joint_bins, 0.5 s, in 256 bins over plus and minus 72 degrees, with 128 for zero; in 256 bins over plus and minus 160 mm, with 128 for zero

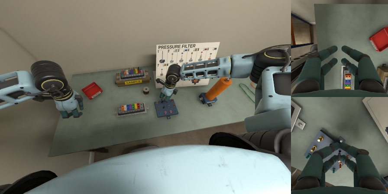R joints 95 49 -122 109 -96 62 -70, 429 -210 59, 0 0 -100, 64 -77 0, 0, tips 19 -6 131, 19 7 131, -19 10 131, -19 -11 131. L joints 101 67 -103 133 -95 98 64, 359 267 202, 1 25 -97, 100 -3 0, 9, tips 19 12 131, 19 -12 131, -19 -13 131, -19 12 131. Torso joints 792. Base. Head -11 58. Camera 121 -13 617, 51 -10 -85, -19 -98 0

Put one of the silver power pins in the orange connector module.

128 97 137 123 135 133 176 0 128 128 128 128 128 128 128 128 128 128 128 128 128 128 128 128 129 128 128 19 128 128 128 128 128 128 128 128 128 128 128 128 126 128 128 128 128 128
